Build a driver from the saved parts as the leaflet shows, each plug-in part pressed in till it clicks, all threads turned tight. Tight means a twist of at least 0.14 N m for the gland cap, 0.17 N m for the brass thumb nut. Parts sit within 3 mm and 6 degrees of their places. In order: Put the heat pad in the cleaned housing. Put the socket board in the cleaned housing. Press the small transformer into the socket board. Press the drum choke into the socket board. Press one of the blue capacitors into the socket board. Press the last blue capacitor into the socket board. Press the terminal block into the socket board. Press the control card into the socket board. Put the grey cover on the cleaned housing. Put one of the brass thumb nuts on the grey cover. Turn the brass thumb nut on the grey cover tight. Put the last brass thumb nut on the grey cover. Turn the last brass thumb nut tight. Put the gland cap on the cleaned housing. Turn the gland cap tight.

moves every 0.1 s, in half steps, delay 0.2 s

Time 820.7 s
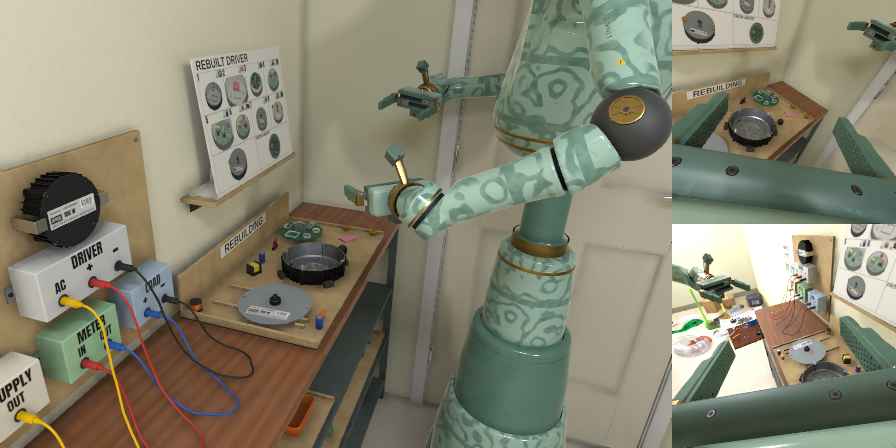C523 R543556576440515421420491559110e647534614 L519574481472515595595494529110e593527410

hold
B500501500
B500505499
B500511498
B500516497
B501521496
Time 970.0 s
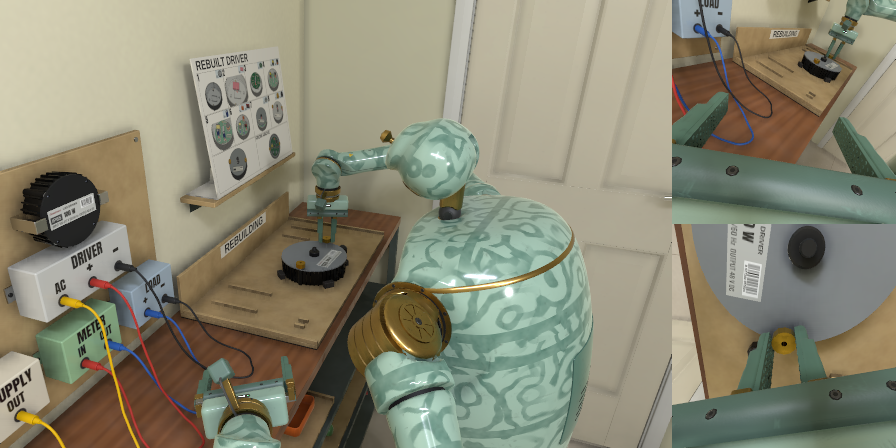C523 R498648568501600500400501508023e569583570 L466627410486518597598490516110e536637325

R503498500500610500500
R501498499500610500500
R501498499500608500500
R501498499500608500500
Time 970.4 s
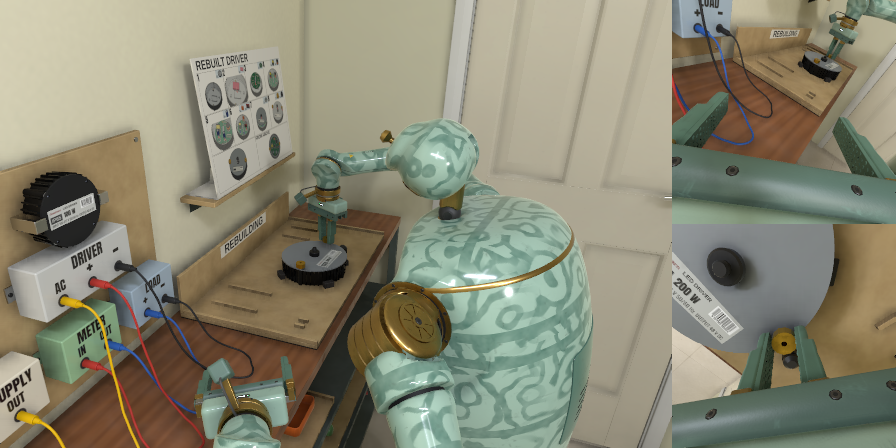C523 R498648568501600499438501579023e570585570 L465627410486518597598490516110e536637325

R501498499500610500500
R501498499500610500500
R501498499500608500500
R501498499500608500500
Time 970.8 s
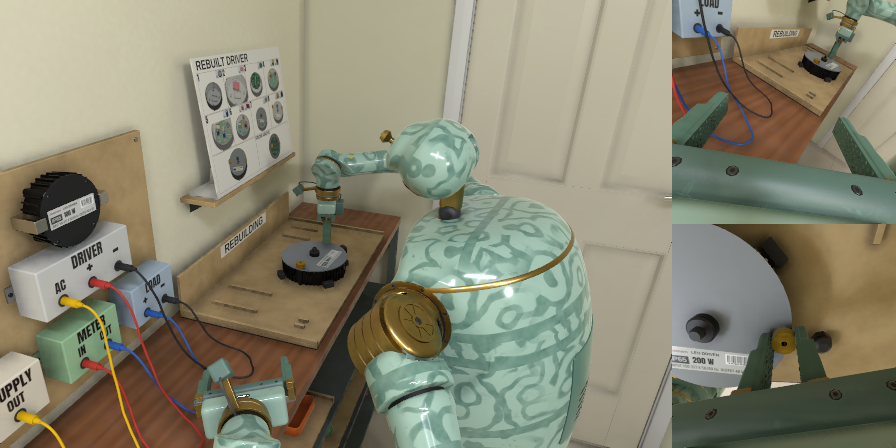C523 R498648568501600500516500599023e570588571 L465627411486518597598490516110e536637325

R501498499500610500500
R500498497500610500500
R500498497500610500500e501508501
R500498497500608500500
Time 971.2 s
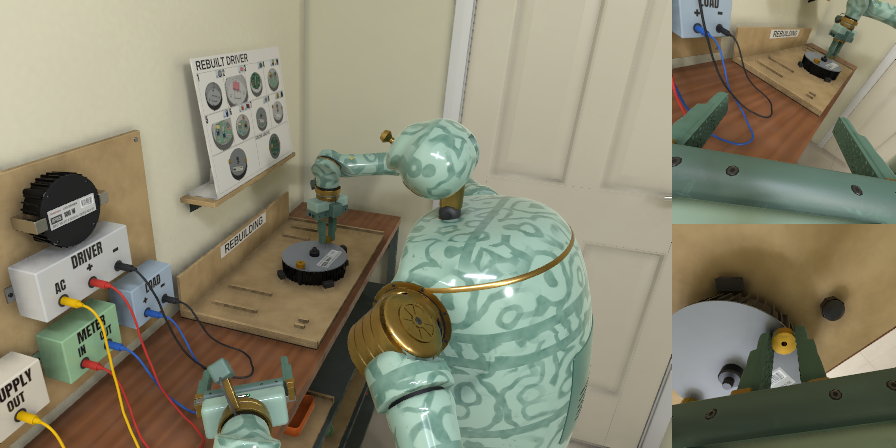C523 R498648569501600499583500556023e570590571 L465627411486518597598490516110e536637325

R500498497500608500500
R500498497500608500500
R500498497500610500500
R500498497500610500500
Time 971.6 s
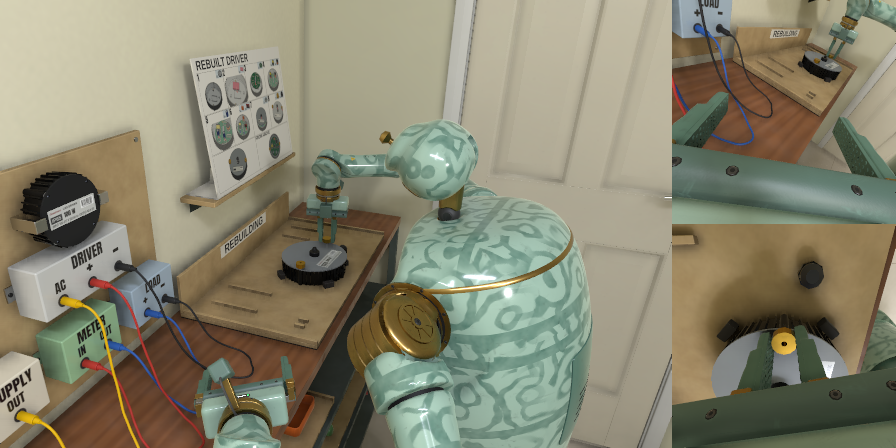C523 R498648569501600499597499477023e570593571 L465627411486518597598490516110e535638325

R500498497500608500500
R500498497500608500500e500508500
R499498499500610500500
R499498499500610500500
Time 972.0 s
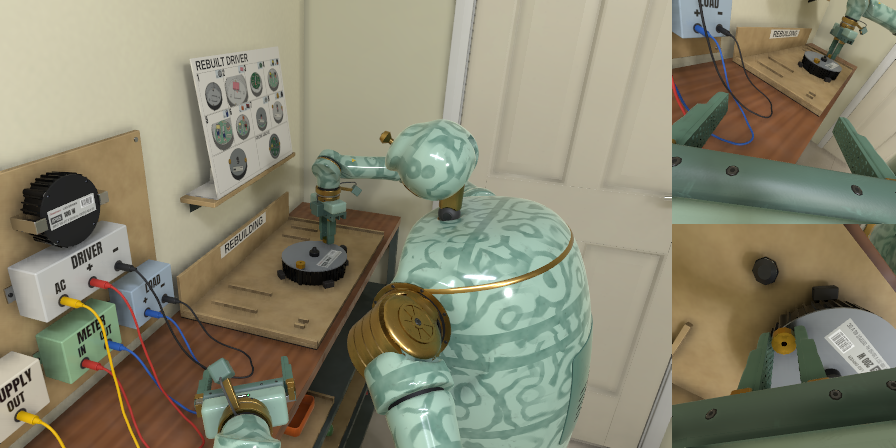C523 R498648569501600499558499418023e570596571 L466627411486518597598490516110e535638325

R499498499500584500500
R501498499500540500500
hold
hold
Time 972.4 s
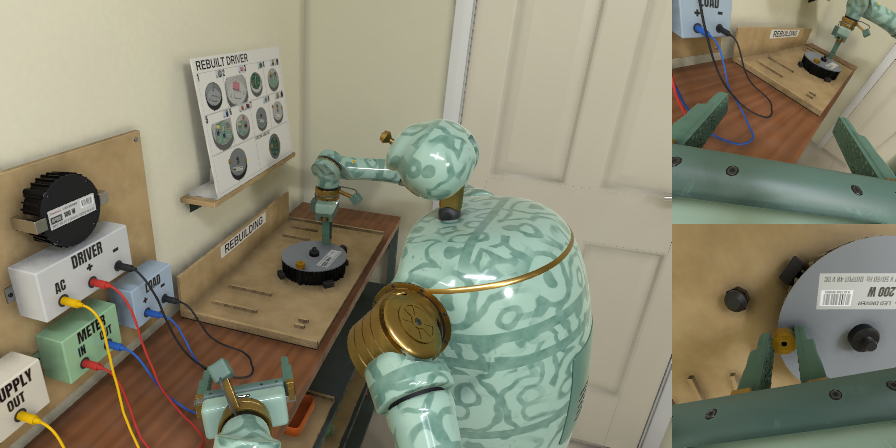C523 R498648568501600500476500403023e570598571 L466627410486518597598490516110e536638325

R501498499500500500510
R501498499500500500507
hold
hold
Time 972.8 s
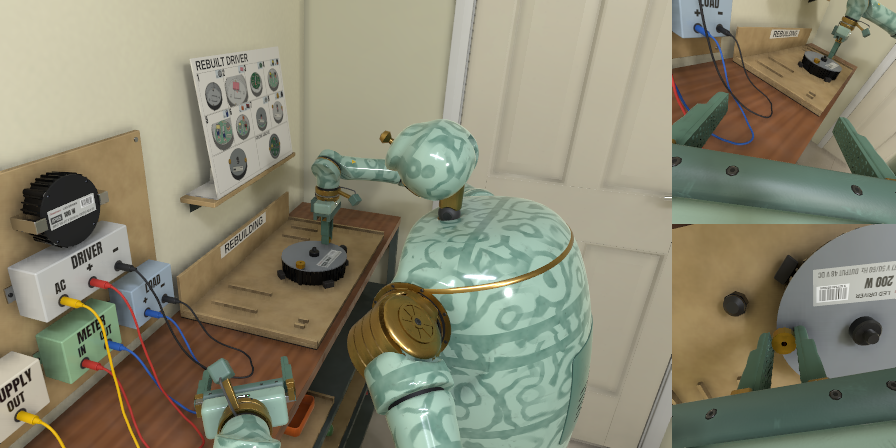C523 R498648568501600500472500404023e570598571 L465627410486518597598490516110e536638325

R500500500500492500500
R500500500500454500500
R500498500500416500500
R500498500501398501500
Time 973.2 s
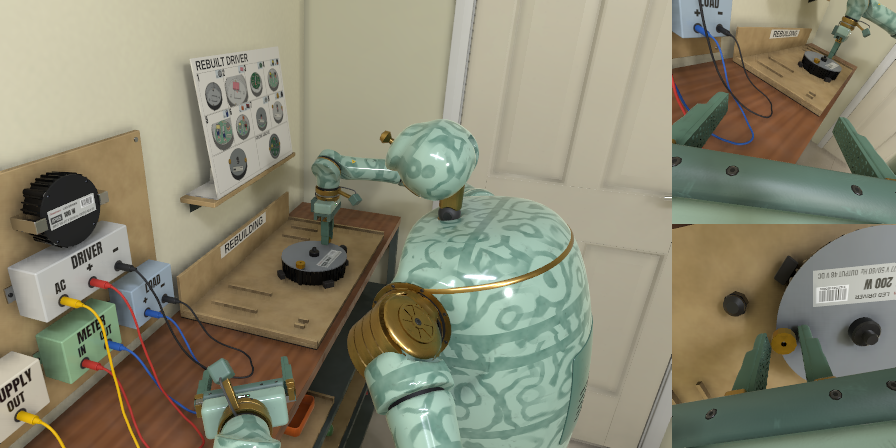C523 R498648568501600500473500404030e570598571 L465627410486518597598490516110e536638325

R500498500501394501500
R500498500500392500500
R501498499500392500500
R501500499500392500500
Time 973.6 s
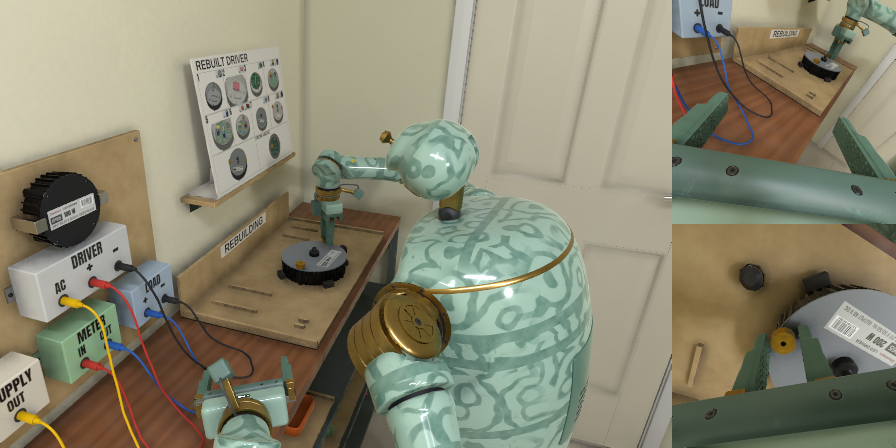C523 R498648568500600500543500410030e570596571 L466627410486518597598490516110e535638325

R500500500500394500500
R500498500500394500500
R500498500501392501500e501482499
R501498499501392501500
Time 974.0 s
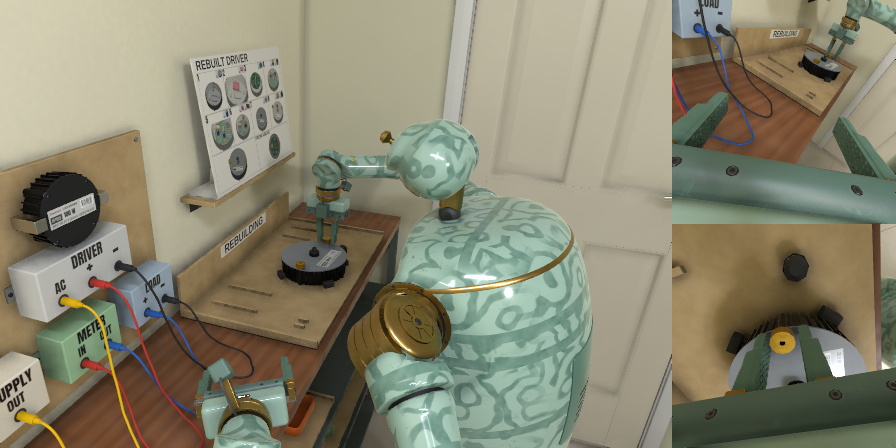C523 R498648568500600499595499469030e570593571 L466627410486518597598490516110e535638325

R501498499501394499500
R500500500501394499500
R500500500500392500500
R501498501500392500500
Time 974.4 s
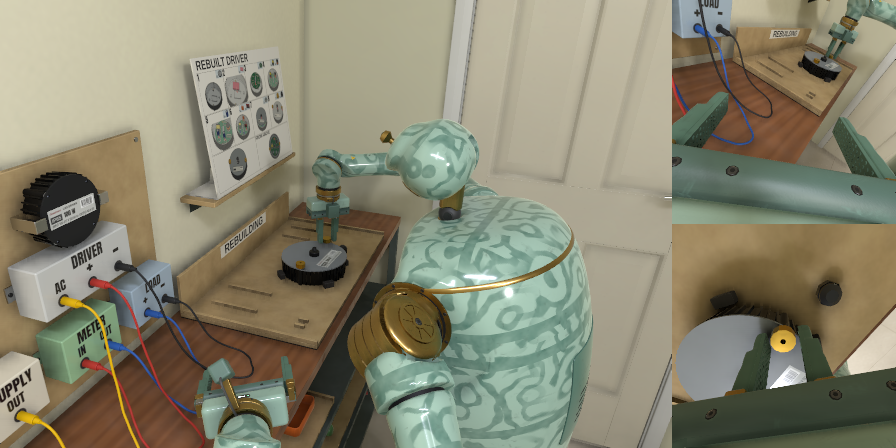C523 R498648568500600499592500538030e570590571 L466627410486518597598490516110e536638325

R501498501500394500500
R500498500500394500500
R501500499500392500500
R501498499500392500500
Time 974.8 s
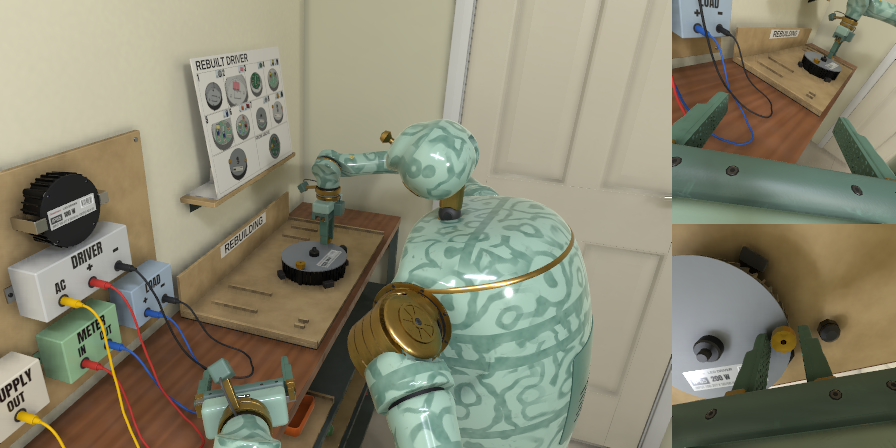C523 R498648568501600500536500593030e570588571 L466627410486518597598490516110e536638325

R500498500500394500500
R500500500500394500500
R501500499500392500500
R501498499500392500500
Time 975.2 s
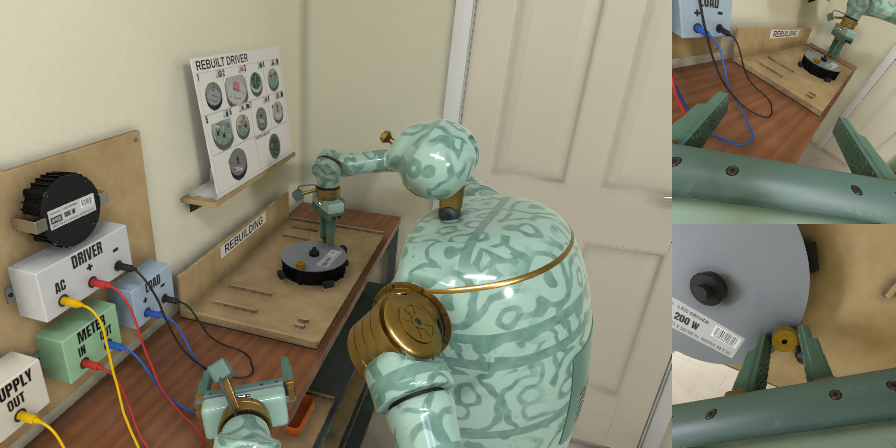C523 R498648568501600500449501586030e570586570 L466627410486518597598490516110e536638325

R500498500500394500500
R500498500500394500500e496482496
R500498500500392500500
R501498499500392500500
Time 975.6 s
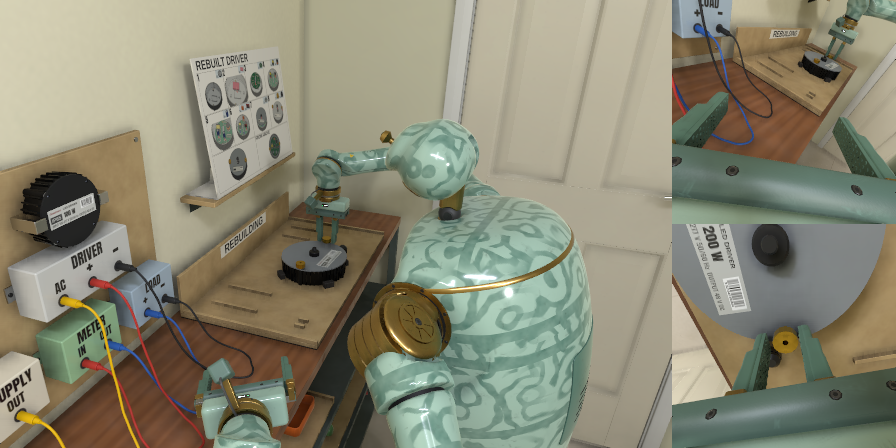C523 R498648568501600499403501522030e570584570 L466627410486518597598490516110e536638325

R500500500500398500500
R500500500500426500500
R500500500500458500500
R501498499500482500500
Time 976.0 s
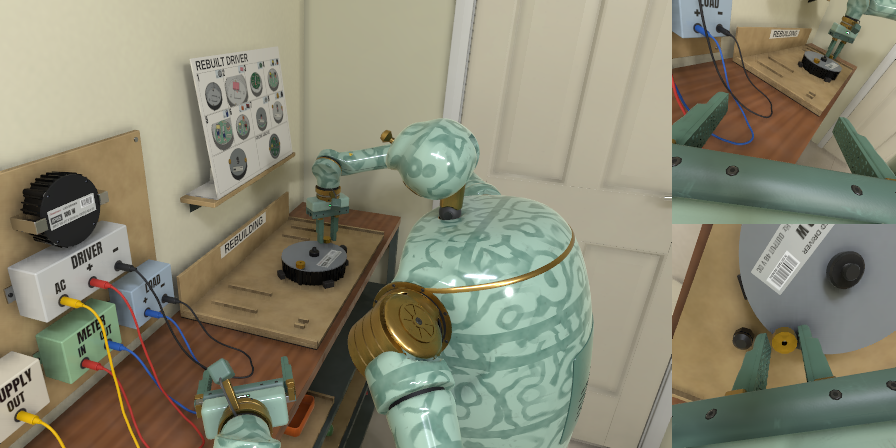C523 R498648568500600499411500454030e569582569 L466627410486518597598490516110e536637325

hold
hold
R500500500500500500481
hold
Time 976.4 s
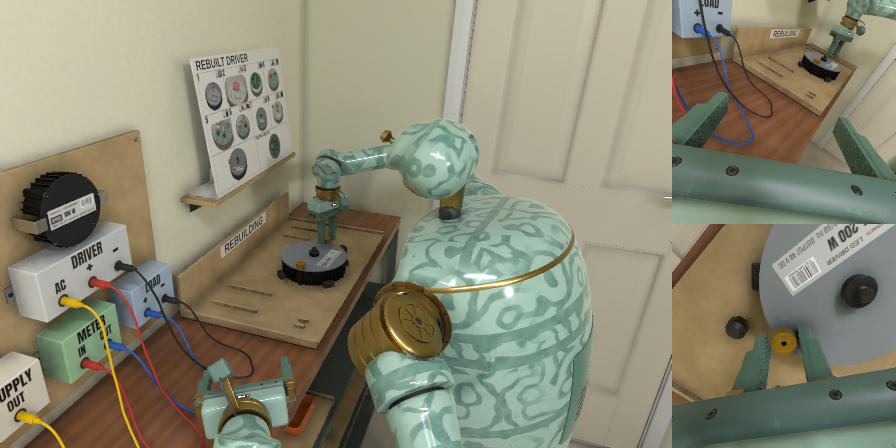C523 R498648568500600499428500431030e569581569 L465627410486518597598490516110e536637325

hold
hold
R500500500500508500500
R500500500500546500500
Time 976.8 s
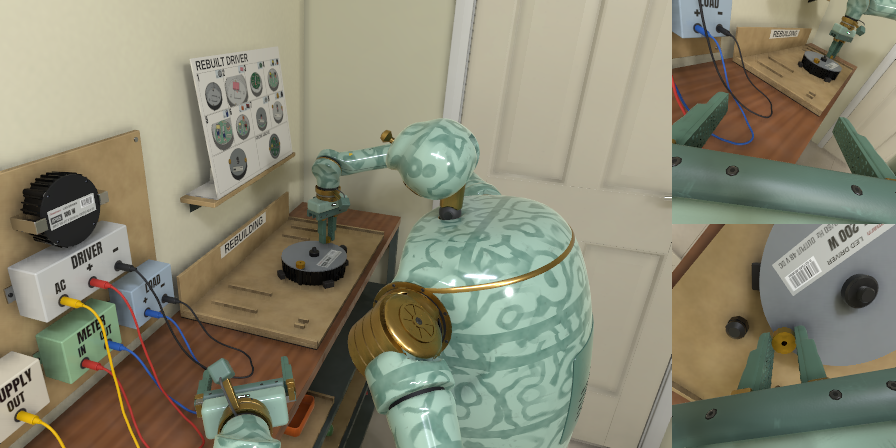C523 R498648568500600499428500431023e569581569 L466627410486518597598490516110e536637325

R500500500500588500500
R500500500500606500500
R500500500500608500500
R501500501500608500500
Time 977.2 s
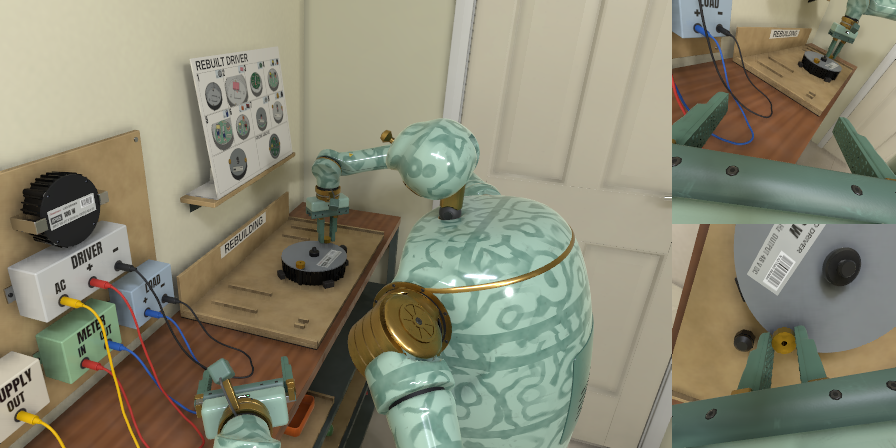C523 R498648568500600499405500468023e569582569 L466627410486518597598490516110e536637325

R503500500500608500500
R503500500500610500500
R503500500500610500500
R501500499500610500500
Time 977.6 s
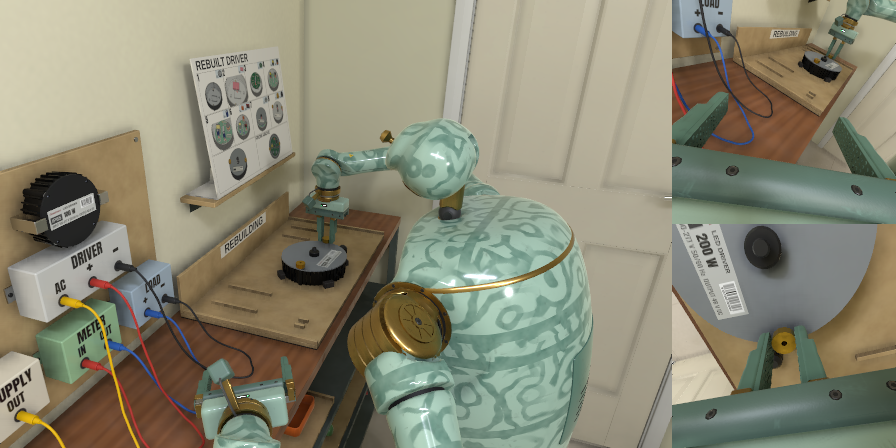C523 R498648568500600500407501538023e569584570 L465627410486518597598490516110e536637325

R501500499500610500500
R501500499500608500500e501506501
R501500499500608500500
R501500499500608500500
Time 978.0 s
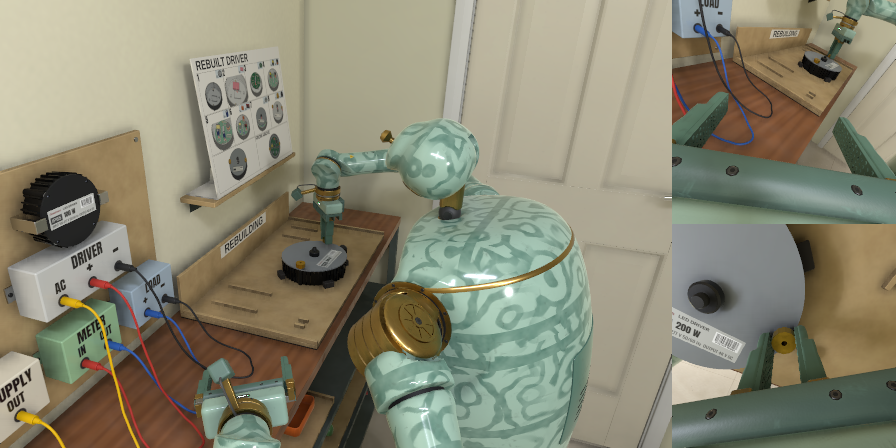C523 R498648568501600500475500597023e570587570 L465627411486518597598490516110e536637325

R501500499499610501500
R501498499499610501500
R501498499500608500500
R501498499500608500500
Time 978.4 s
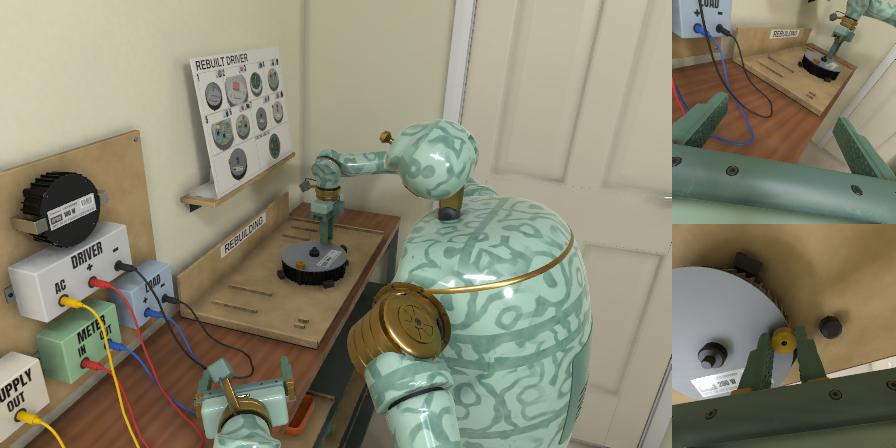C523 R498648568500600500545500589023e570589571 L465627411486518597598490516110e535638325

R501498499499610501500e501508501
R500498497499610501500
R500498497499610501500
R500498497499608501500
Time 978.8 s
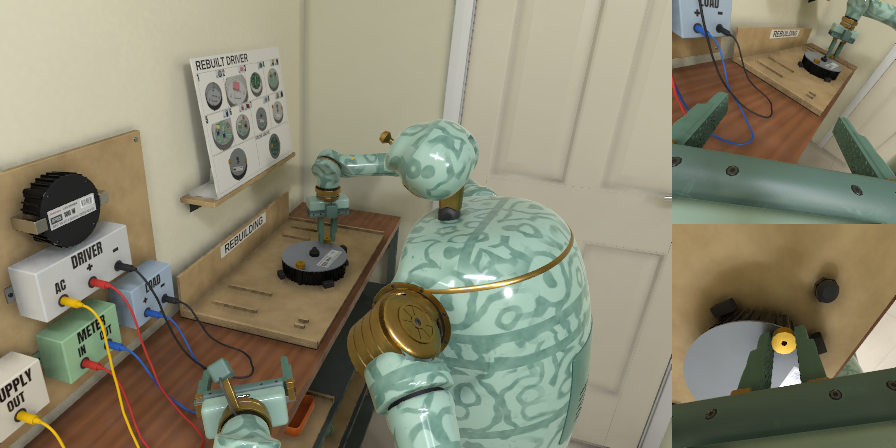C523 R498648569501600500598499518023e570591571 L465627411486518597598490516110e535638325

R500498497499608501500
R500498497499610501500
R500498497499610501500
R500498497499608501500
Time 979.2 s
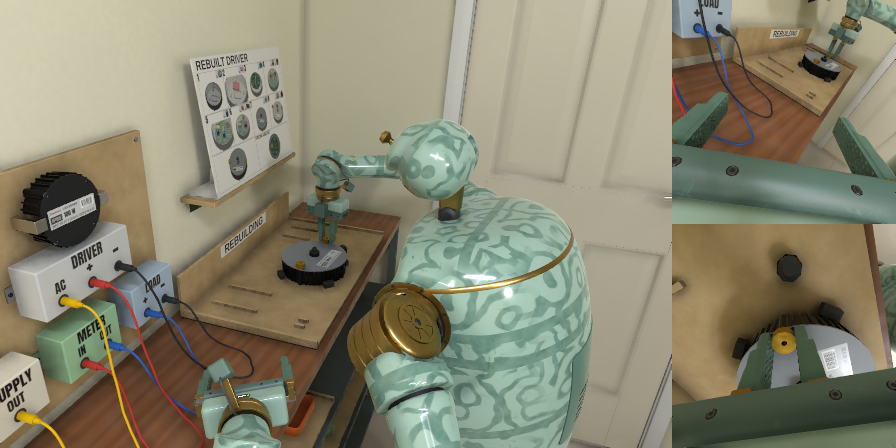C523 R498648569501600500586499449023e570593571 L466627411486518597598490516110e535638325

R499498499499608501500e500508500
R499498499501608501500
R499498499501602501500
R499498499500564500500
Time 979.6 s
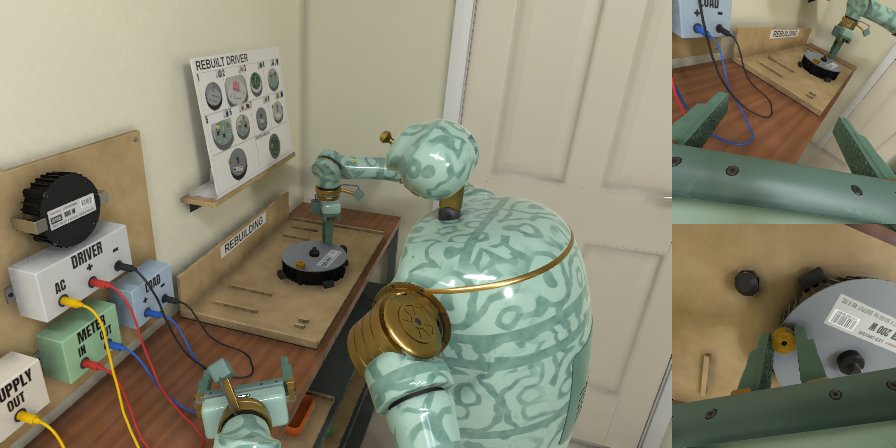C523 R498648568501600500511499401023e570596571 L466627410486518597598490516110e535638325

hold
hold
R500498500500500500500
R501498499500500500510
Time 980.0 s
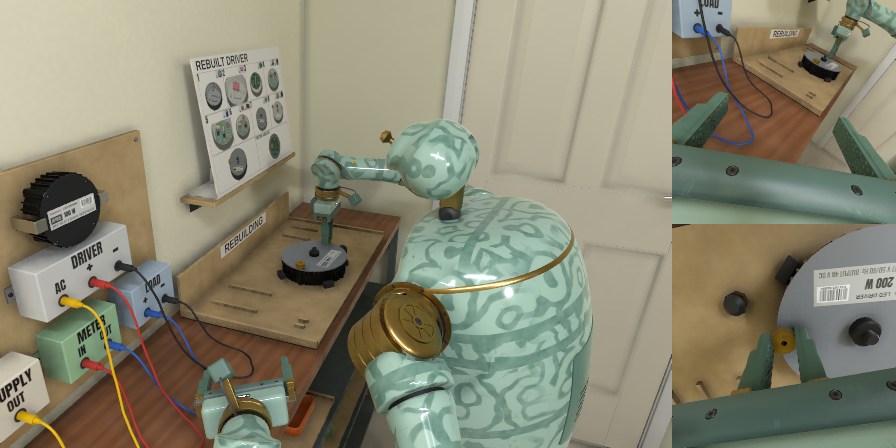C523 R498648568501600500473500404023e570598571 L466627410486518597598490516110e536638325

R501498499500500500507
hold
R500500500
R500500500500494500500
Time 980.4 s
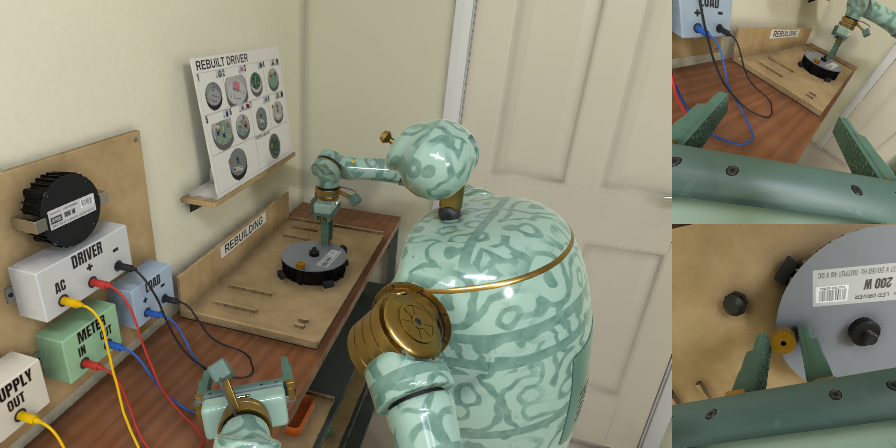C523 R498648568501600500473500404030e570598571 L465627410486518597598490516110e536637325

R500500500500456500500
R500498500501414501500
R501498499500396500500
R501498499500394500500
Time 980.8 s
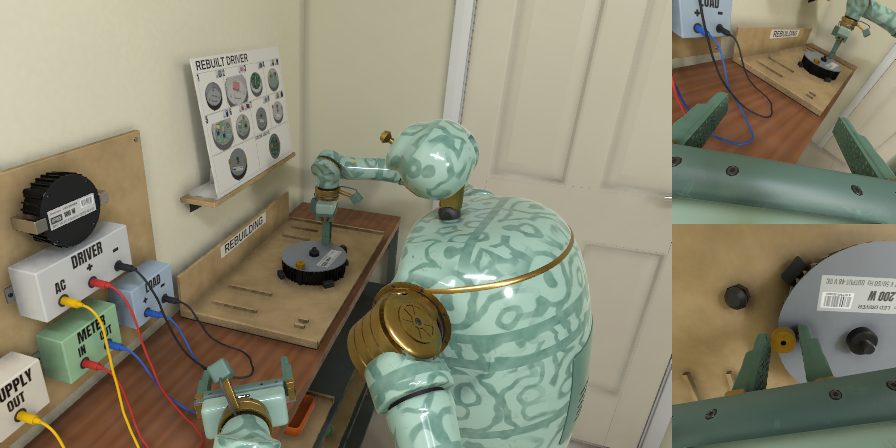C523 R498648568501600500495500400030e569597571 L465627410486518597598490516110e536638325

R500500500500394500500
R501500501500392500500
R500498500500392500500
R501498499500394500500
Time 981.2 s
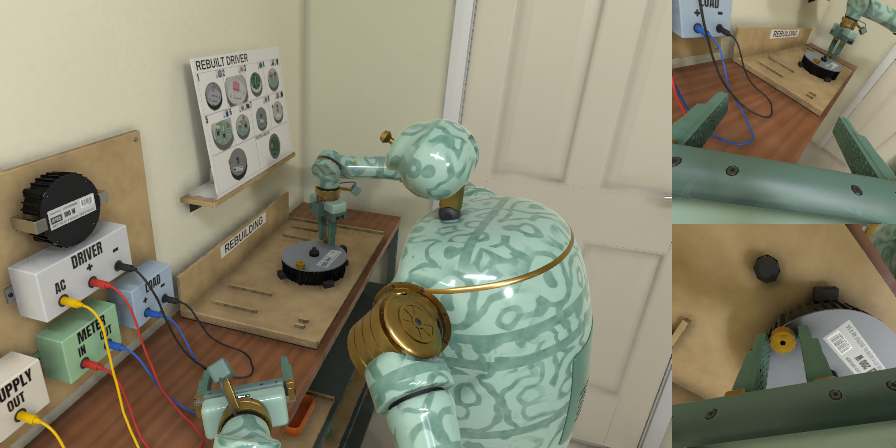C523 R498648568500600499569499427030e570595571 L465627410486518597598490516110e536638325

R500498500501394501500
R500500500500392500500
R501500499500392500500
R501500499500394500500
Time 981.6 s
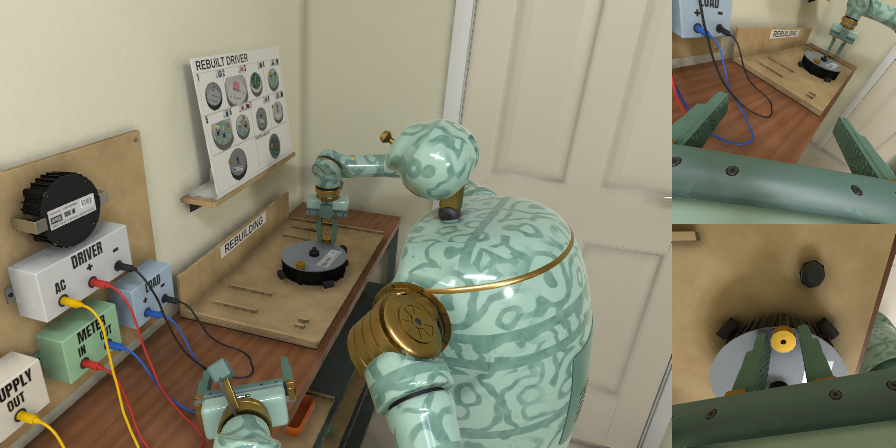C523 R498648568500600499599500489030e570592571 L465627410486518597598490516110e536638325

R501498501501394501500e501484499
R500498500501392501500
R501498499500392500500
R501498499501394499500
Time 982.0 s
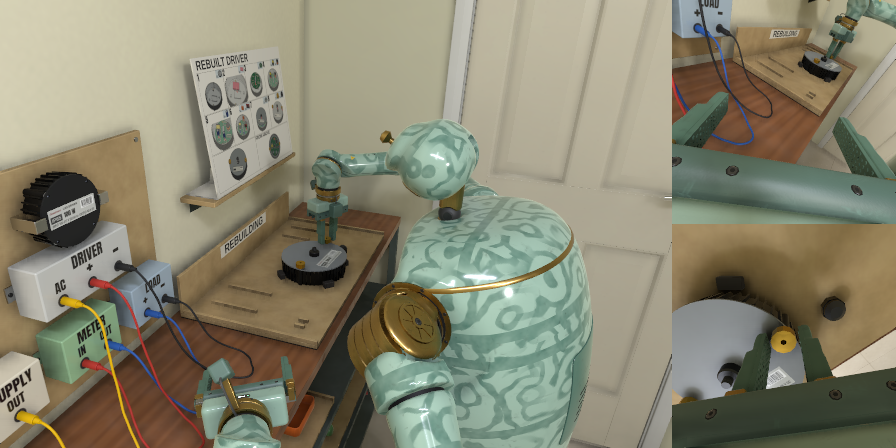C523 R498648568500600500569500572030e570590571 L465627410486518597598490516110e536638325

R500498500500394500500
R500500500500392500500
R500500500500392500500
R500498500500394500500
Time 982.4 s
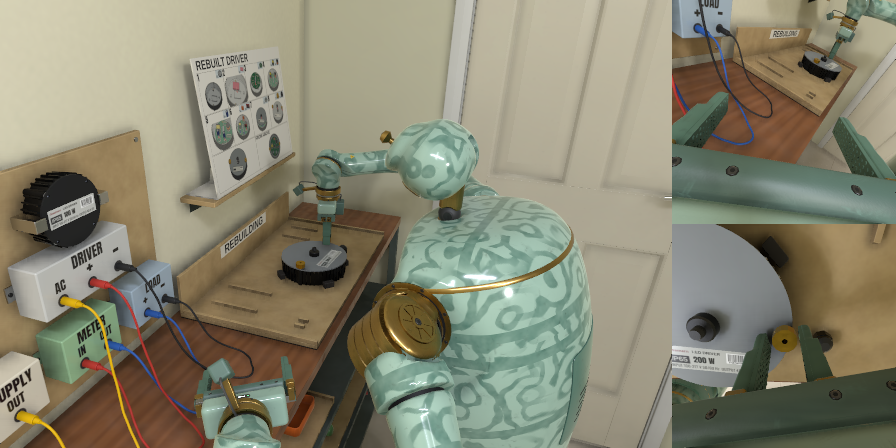C523 R498648568500600499496501600030e570587571 L465627410486518597598490516110e536638325

R500498500500394500500
R501498499500392500500
R501498499500392500500
R500500500500394500500
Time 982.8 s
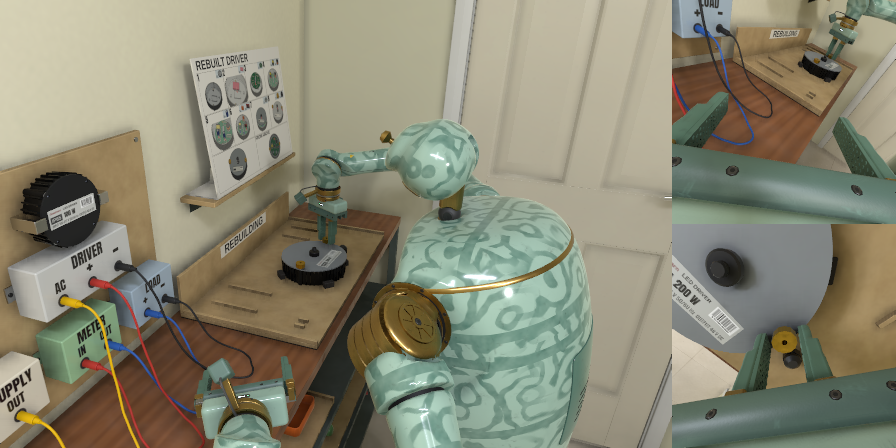C523 R498648568500600499425501566030e570585570 L465627410486518597598490516110e536638325

R500500500500394500500
R501500501500392500500e500486497
R501498499500392500500
R500498500501398501500
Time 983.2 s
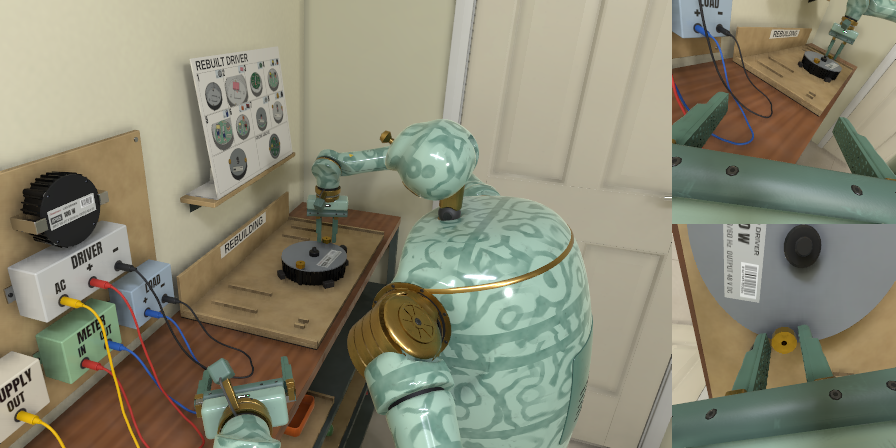C523 R498648568501600499400500491030e569584570 L465627410486518597598490516110e536638325

R501498499500426500500
R501498499500458500500
R500500500500482500500
hold
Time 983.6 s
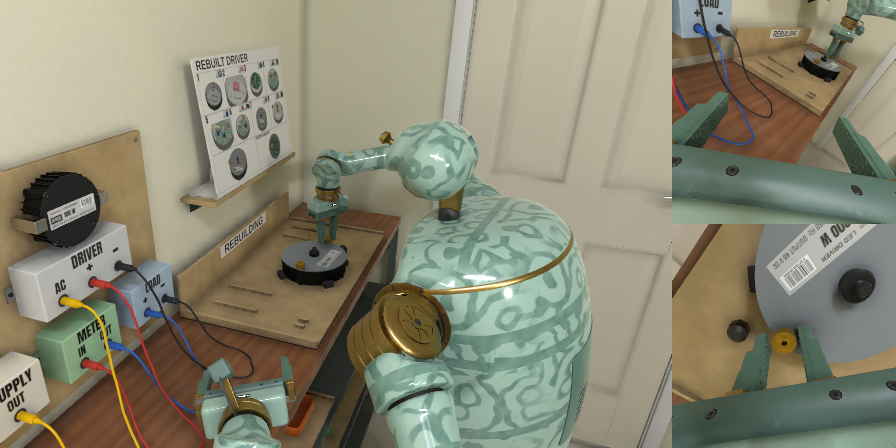C523 R498648568500600499425500434030e569582569 L466627410486518597598490516110e535638325

hold
R500498500500502500481
hold
hold
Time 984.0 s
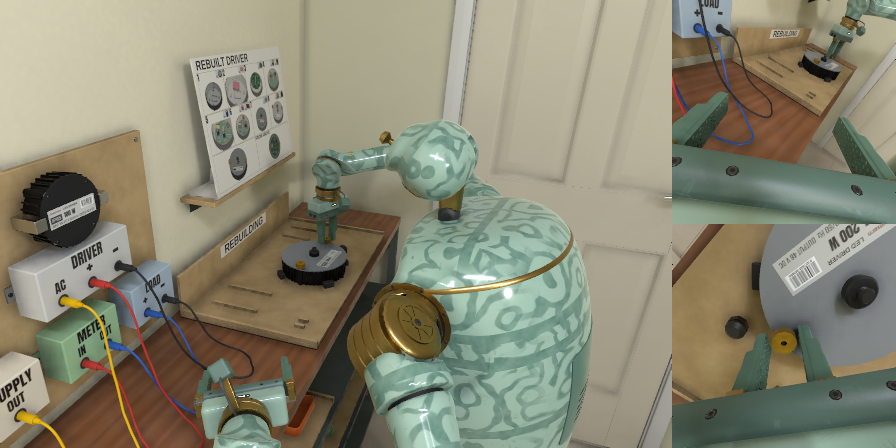C523 R498648568500600499428500430030e569582569 L466627410486518597598490516110e535638325

hold
R501498499500506500500
R501498499500542500500
R501498499500582500500
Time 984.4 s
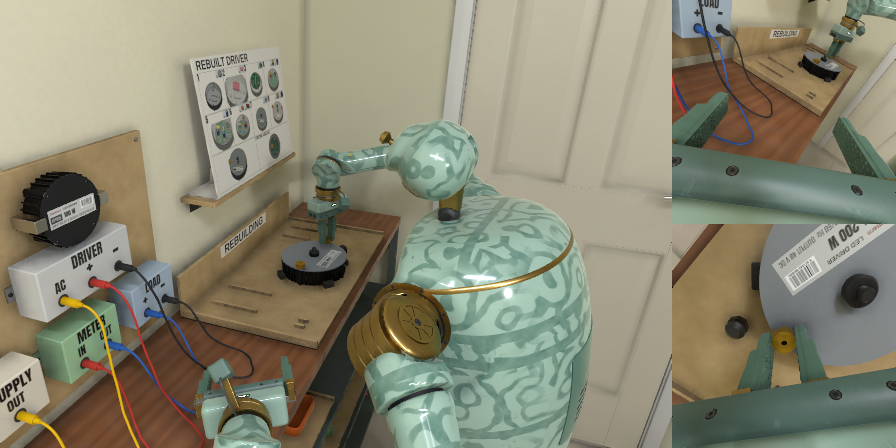C523 R498648568500600499428500431023e569582569 L466627410486518597598490516110e535638325

R501498499500600500500
R501498499500604500500
R501498499500604500500
R501498499500604500500
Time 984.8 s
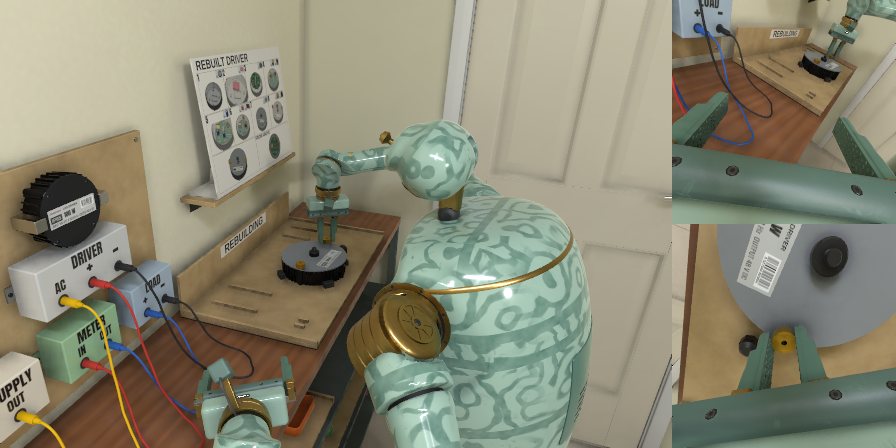C523 R498648568500600499401500484023e569583570 L465627410486518597598490516110e535638325

R503498500500604500500
R503498500500604500500e500500500
R501498499500604500500
R500498500500604500500
